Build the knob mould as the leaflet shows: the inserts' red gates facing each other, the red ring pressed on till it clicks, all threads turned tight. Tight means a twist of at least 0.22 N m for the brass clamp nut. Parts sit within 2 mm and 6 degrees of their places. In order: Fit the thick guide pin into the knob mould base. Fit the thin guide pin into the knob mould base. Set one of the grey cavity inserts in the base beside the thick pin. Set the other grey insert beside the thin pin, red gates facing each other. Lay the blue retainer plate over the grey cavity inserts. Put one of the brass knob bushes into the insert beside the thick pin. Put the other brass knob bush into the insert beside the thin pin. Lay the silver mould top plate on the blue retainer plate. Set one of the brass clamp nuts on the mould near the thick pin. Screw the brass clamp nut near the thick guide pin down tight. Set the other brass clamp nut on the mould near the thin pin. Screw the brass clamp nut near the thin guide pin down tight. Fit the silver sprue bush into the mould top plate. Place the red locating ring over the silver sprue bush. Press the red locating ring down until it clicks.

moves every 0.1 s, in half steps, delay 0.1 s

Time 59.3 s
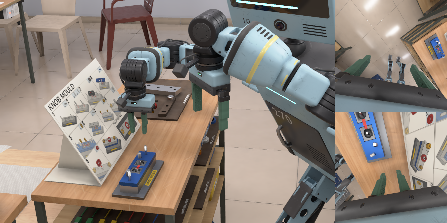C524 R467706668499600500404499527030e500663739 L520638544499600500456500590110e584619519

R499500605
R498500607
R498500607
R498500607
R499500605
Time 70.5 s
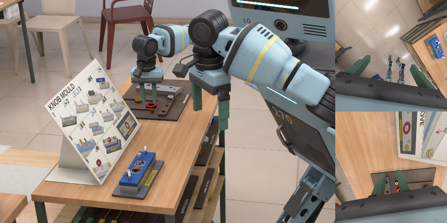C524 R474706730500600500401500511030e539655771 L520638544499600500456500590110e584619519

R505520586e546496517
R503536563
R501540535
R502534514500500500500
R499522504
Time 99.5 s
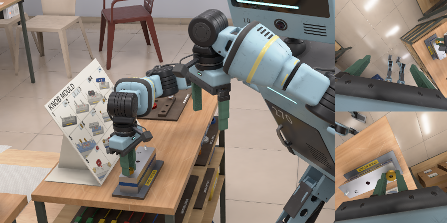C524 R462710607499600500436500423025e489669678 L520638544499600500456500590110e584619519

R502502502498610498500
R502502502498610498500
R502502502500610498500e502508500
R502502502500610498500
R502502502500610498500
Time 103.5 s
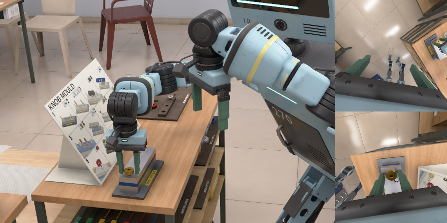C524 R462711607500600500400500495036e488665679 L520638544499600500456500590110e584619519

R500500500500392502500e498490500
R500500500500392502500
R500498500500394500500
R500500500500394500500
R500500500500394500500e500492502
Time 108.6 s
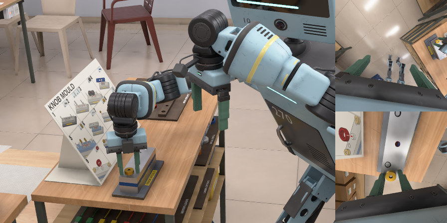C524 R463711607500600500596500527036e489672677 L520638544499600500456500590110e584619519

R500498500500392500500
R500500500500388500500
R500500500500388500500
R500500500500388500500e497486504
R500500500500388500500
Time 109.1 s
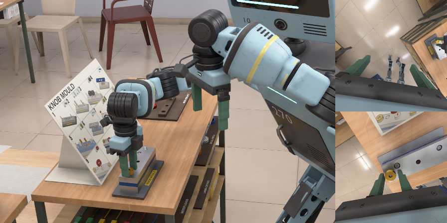C524 R463711607500600500526500596036e489669678 L520638544499600500456500590110e584619519

R500500502500388502500
R500500500500388500500
R500500500500388500500e498488502
R500500498500388500500
R500500500500388502500
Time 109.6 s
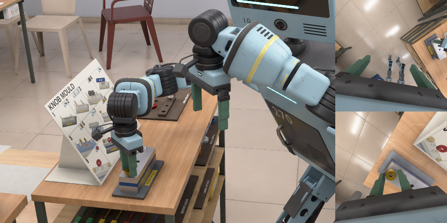C524 R462711607500600500430500572036e488667679 L520638544499600500456500590110e584619519

R500500500500386502500
R500500500500388500500e500490502
R500500500500388500500
R500500500500388500500
R500502500500388500500
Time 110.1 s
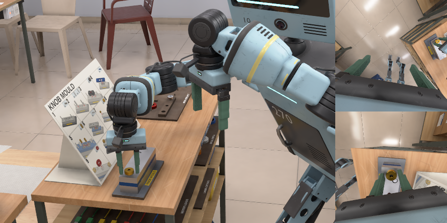C524 R462711607500600500403500475036e488665679 L520638544499600500456500590110e584619519

R500500500500388502500e498490502
R500500500500388502500
R500500500500388500500
R500498500500388500500
R500500500500388502500e499492504
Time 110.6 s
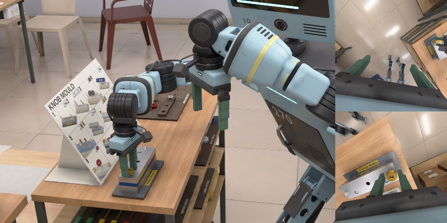C524 R462711607500600500472500404036e488664679 L520638544499600500456500590110e584619519

R500500500500388502500
R500500500500388500500
R500500500500388500500
R500500500500396500500e500492502
R500500502500434500500
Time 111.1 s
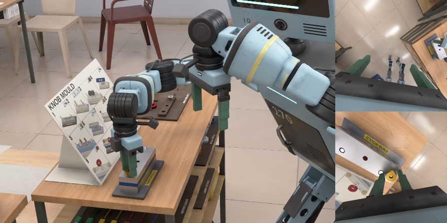C524 R463711607500600500567500426036e488663679 L520638544499600500456500590110e584619519

hold
R500500500500496500500
R500500498500500500464
hold
R500500500
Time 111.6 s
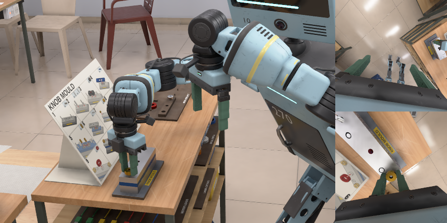C524 R462711607500600500575500434027e488662679 L520638544499600500456500590110e584619519

hold
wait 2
R500500500500546500500
R500500500500592500500
R500500500500612500500
R500500500500612500500e500502500
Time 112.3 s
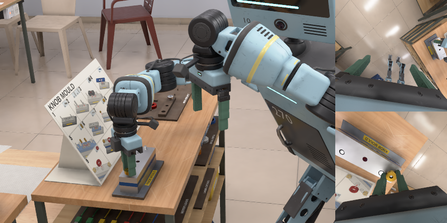C524 R462711607500600500540500408026e488663679 L520638544499600500456500590110e584619519

R500500500500612500500
R500500502500612500500
R500500502500612500500e500502500
R500500502500612498500
R500500502500612498500
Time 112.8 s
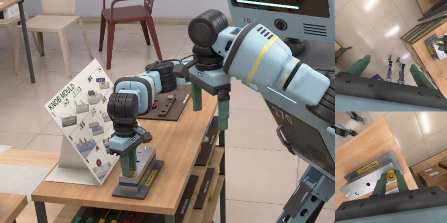C524 R462711607500600500433500425026e488664679 L520638544499600500456500590110e584619519

R499500504500614500500
R499500504500614500500e499502504
R501500504500614498500
R501500504500612498500
R501500504500612498500
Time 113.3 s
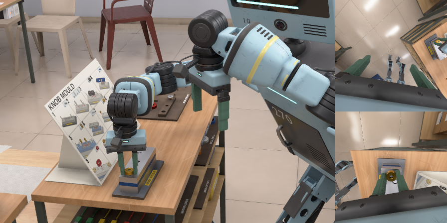C524 R462711607499600499402499521026e488666679 L520638544499600500456500590110e584619519

R503500505500612498500e500504500
R503500505500612498500
R503500505501612496500
R504500503501612496500
R504500503500612498500e500506498
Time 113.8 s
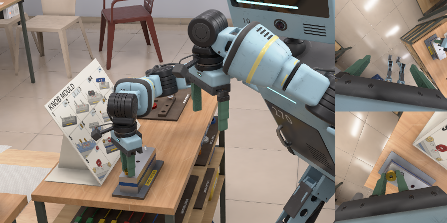C524 R462711607499600500468500595026e489668678 L520638544499600500456500590110e584619519

R504500503500612498500
R504500503500612498500
R504500501500614498500
R504500501500614498500e502506500
R504500501500612498500
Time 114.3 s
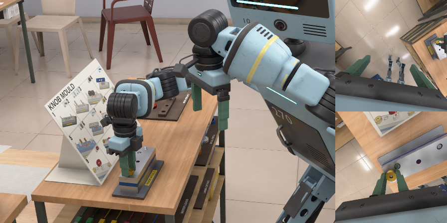C524 R462711607499600500558500581026e489670678 L520638544499600500456500590110e584619519

R504500501500612498500
R504500501500604498510
R502500500500566498500
R500500500500524500500
hold
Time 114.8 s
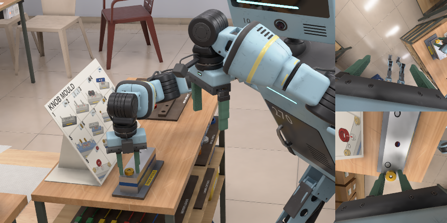C524 R462711607500600500599500513036e490672677 L520638544499600500456500590110e584619519

R500500498500492500500
R500500500500454500500e497490504
R502500500500412500500
R500500500500392500500
R500500500500388500500
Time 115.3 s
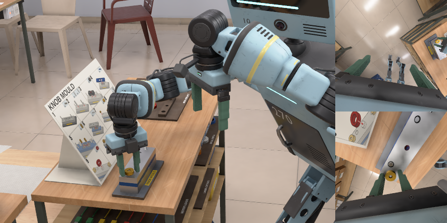C524 R463711607500600500578500562036e489671678 L520638544499600500456500590110e584619519

R500500500500386500500e497486504
R500500500500386500500
R500500500500388500500
R500500500500388500500
R500500500500388500500e498486502
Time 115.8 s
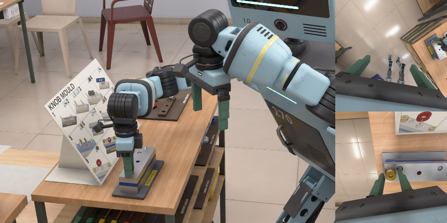C524 R462711607500600500485500599036e489669678 L520638544499600500456500590110e584619519

R500500500500388500500
R500500500500388500500
R500500500500388500500
R500498500500388500500
R500500500500388500500e499490504
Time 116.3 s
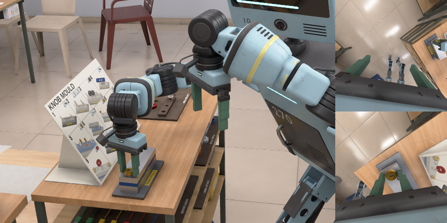C524 R462711607500600500407500537036e488667679 L520638544499600500456500590110e584619519

R500500500500388502500
R500500500500388502500
R500500500500388500500
R500500500500388500500e499490504
R500500500500388500500
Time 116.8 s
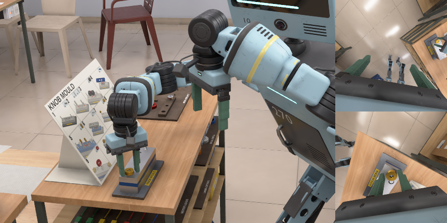C524 R463711607500600500421500438036e488665679 L520638544499600500456500590110e584619519

R500500500500388500500
R500500500500388500500
R500500500500388502500e498492500
R500500500500388502500
R500500500500388500500
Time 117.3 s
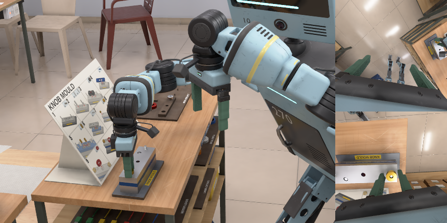C524 R462711607500600500513500401036e488663679 L520638544499600500456500590110e584619519

R500500500500388500500
R500500500500396500500e500492502
R500500500500434500500
R500500500500476500500
R500500500
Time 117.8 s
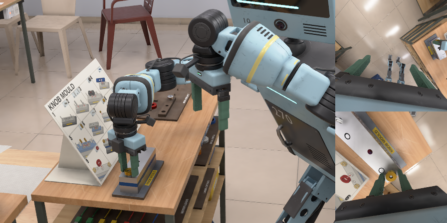C524 R463711607500600500575500434036e488662679 L520638544499600500456500590110e584619519

R500500500500500500464
hold
R500500500
hold
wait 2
R500500500500546500500
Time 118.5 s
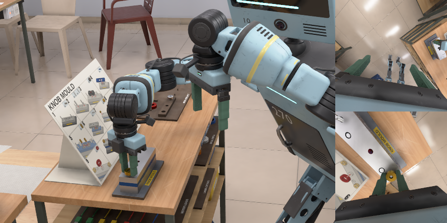C524 R462711607500600500575500434027e488662679 L520638544499600500456500590110e584619519

R500500500500592500500
R500500500500612500500
R500500500500612500500e500500500
R500500500500612500500
R500500502500612500500
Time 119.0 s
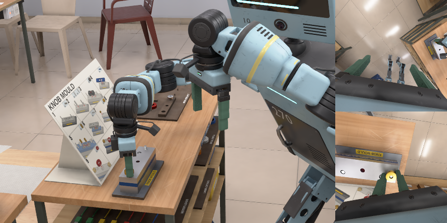C524 R463711607500600500489500401027e488663679 L520638544499600500456500590110e584619519

R500500502500614500500
R500500502500612500500e500502502
R500500502500612500500
R499500504500612500500
R499500504500612500500
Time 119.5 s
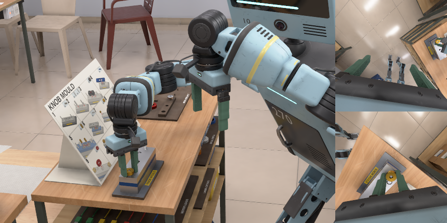C524 R462711607500600500409500459027e488665679 L520638544499600500456500590110e584619519

R501500504500614500500e500504502
R501500504500612500500
R501500504500612498500
R503500505500612498500
R503500505500612498500e500502500
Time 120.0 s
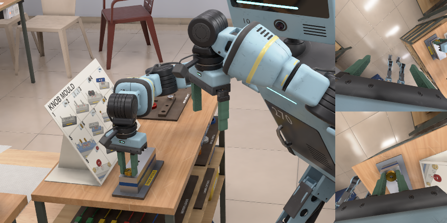C524 R462711607499600500419499558027e488667678 L520638544499600500456500590110e584619519

R503500505500612498500
R504500503500612498500
R504500503500612498500
R506500503498612498500e500508500
R506500503498612498500
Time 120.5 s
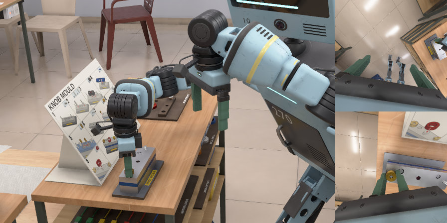C524 R462711607499600500509500600027e489669678 L520638544499600500456500590110e584619519

R504500501498612498500
R504500501498612498500
R504500501498612498500e500508500
R504500501498612498500
R504500501500604500510
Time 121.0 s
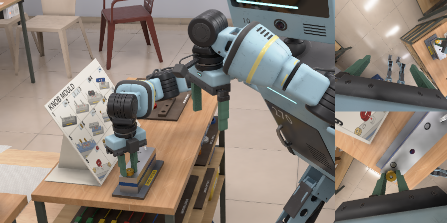C524 R462712607500600500591500542027e489671678 L520638544499600500456500590110e584619519

R502500498500566500509
hold
R500500500
R500500500500492500500
R500500500500454500500
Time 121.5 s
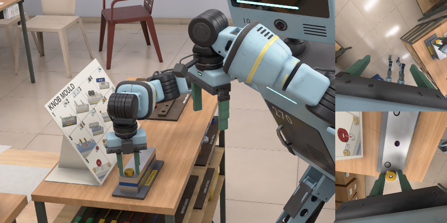C524 R462711607500600500599500516036e489672677 L520638544499600500456500590110e584619519

R500500500500414500500e497486504
R500500502500394500500
R500498500500390500500
R500500500500390500500
R500500500500390500500e497488504
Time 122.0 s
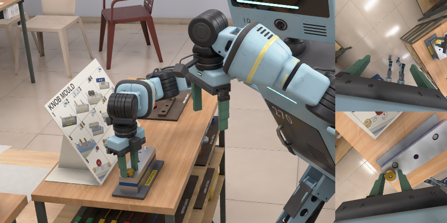C524 R462711607500600500547500588036e489670678 L520638544499600500456500590110e584619519

R500500500500390500500
R500500500500390500500
R502500500500388500500
R500500500500390500500e499490504
R500500500500390502500
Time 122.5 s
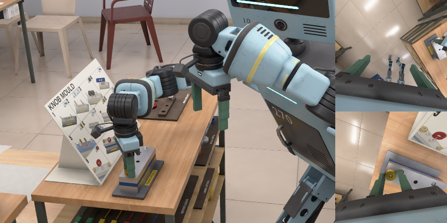C524 R462711607500600500449500586036e489667679 L520638544499600500456500590110e584619519

R500500500500390502500
R500500498500388500500
R500498500500390500500e498488500
R500500500500390500500
R500500500500390500500
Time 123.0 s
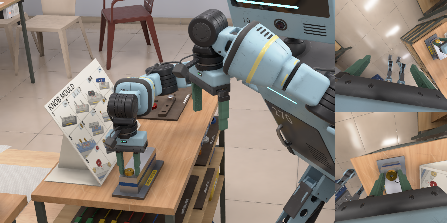C524 R462711607500600500400500501036e488665679 L520638544499600500456500590110e584619519

R500502500500390500500
R500500500500388502500e498488502
R500500500500388502500
R500498500500390500500
R500500502500390500500
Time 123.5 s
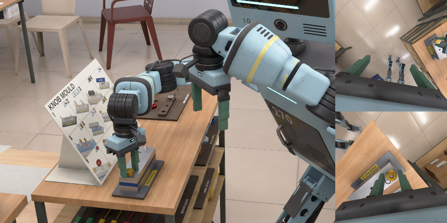C524 R462711607500600500447500415036e488664679 L520638544499600500456500590110e584619519

R500500500500390500500
R500502500500390500500e500492502
R500500500500398500500
R500500500500436502500
R500500500500476502500
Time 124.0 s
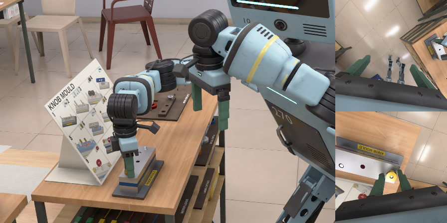C524 R463711607500600500532500405036e488663679 L520638544499600500456500590110e584619519

hold
R500500500500500500464
hold
hold
hold
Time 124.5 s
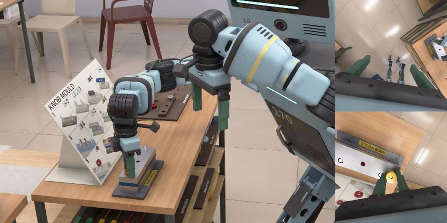C524 R463712607500600500534500406027e488663679 L520638544499600500456500590110e584619519

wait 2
R500500500500544500500
R500500500500588500500
R500500500500606498500e500498498
R500500502500608498500
R500500502500608500500
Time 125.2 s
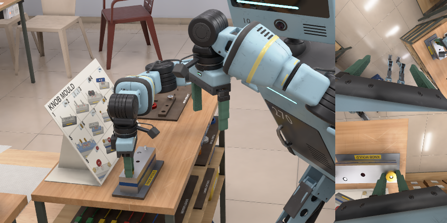C524 R463712607500600500474500403027e488663679 L520638544499600500456500590110e584619519

R500500502500608500500
R499500504500608500500
R499500504500608500500
R499500504500608500500e500502502
R501500504500608500500
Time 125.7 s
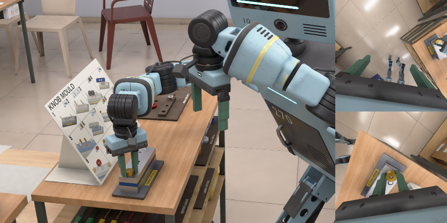C524 R462712607500600500405500469027e488665679 L520638544499600500456500590110e584619519

R501500504500608498500
R501500504500606498500
R503500505500606498500e500502502
R503500505500608498500
R503500505500608498500
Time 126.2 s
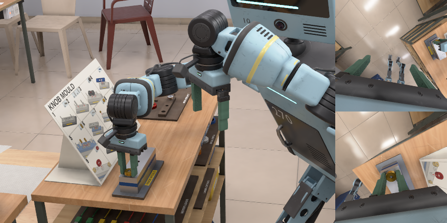C524 R462712607499600500423499563027e488666679 L520638544499600500456500590110e584619519

R505500505500606498500
R506500503500608498500
R506500503498606498500e500506500
R506500503498606498500
R506500501498604498500
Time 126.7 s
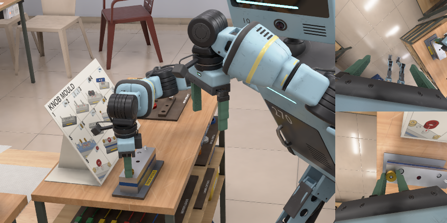C524 R462712607499600500501500600027e489668678 L520638544499600500456500590110e584619519

R506500501498586498500
R506498501498566498500
R502498500500558498500e500500500
R500498502500554498500
R502498502500534500500
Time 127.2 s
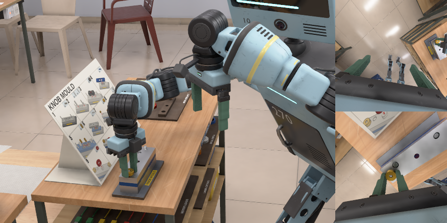C524 R462712607500600500572500569025e489670678 L520638544499600500456500590110e584619519

hold
hold
hold
R502498502500528500500
R502498502500550500500
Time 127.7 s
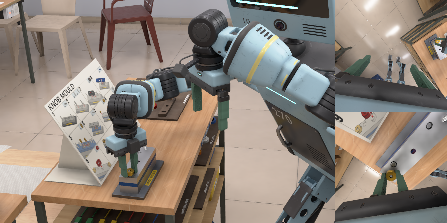C524 R462712607499600500580500560025e489671678 L520638544499600500456500590110e584619519

R502498502500540498500
hold
hold
hold
R502498502500504500515
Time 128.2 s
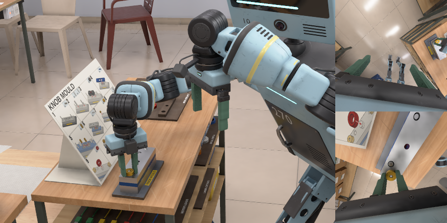C524 R462712607500600500591500542025e489672678 L520638544499600500456500590110e584619519

hold
hold
R500500500
R500492500
R500478500
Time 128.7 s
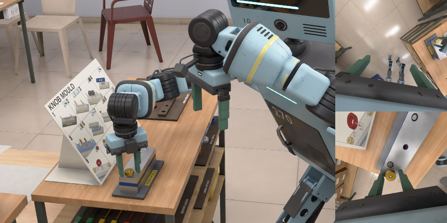C524 R462711607500600500592500540040e489671678 L520638544499600500456500590110e584619519

R499470504500498500506
R500474512500494500500
R502486531500486500500e493484535
R502494553500478500500e489478559
R503498577500468500500e490488579
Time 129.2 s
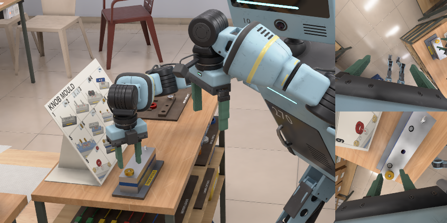C524 R463706614500600500587501549046e488667685 L520638544499600500456500590110e584619519

R503502600500458500500e495500598
R506502612500452500500
R505500616500450500500
R505500618502448498500
R506500620502448498500
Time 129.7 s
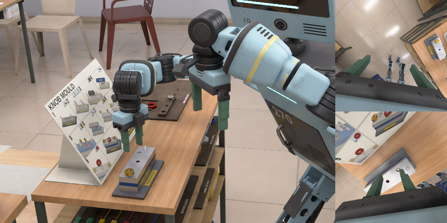C524 R464706643499600500558501581046e489668713 L520638544499600500456500590110e584619519

R505500618500450500500
R504502620500450500500e543488605
R504500620500448498500e548484598
R503500618500448498500e553484591
R501500617500450500500
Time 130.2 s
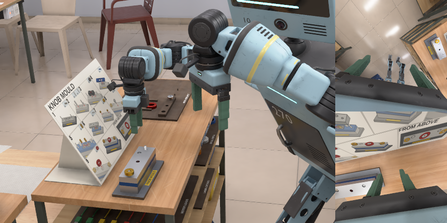C524 R465706675500600499514501599046e502665741 L520638544499600500456500590110e584619519

R499500617502450500500
R498500619502448500500
R496500619500448500500
R495500618500448500500
R493502618500448500500
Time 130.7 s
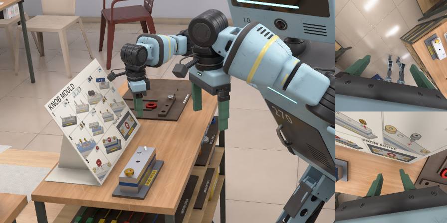C524 R465706707500600500467500594046e520660761 L520638544499600500456500590110e584619519

R491500618500448500500
R491500618502448500500
R491500618502448502500
R491500618500448502500
R490500620500448500500
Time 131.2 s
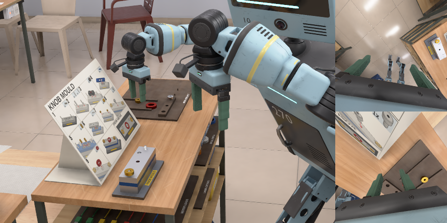C524 R463706739500600499427500569046e534655769 L520638544499600500456500590110e584619519

R491502618502448500500
R490502608502448502500e517500509
R492504592502446502500
R493518572500458500500
R496538556500478500500
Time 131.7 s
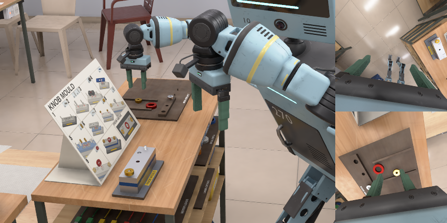C524 R461707766500600500404500530046e538654771 L520638544499600500456500590110e584619519

R497548536
R499542518502500500500
R499530506
R500516500
R500508500
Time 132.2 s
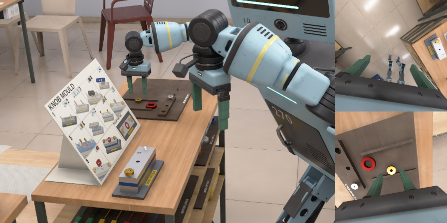C524 R461717771500600500404500527046e537654771 L520638544499600500456500590110e584619519

hold
R500500500
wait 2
R498510500
R498522500
R500528500
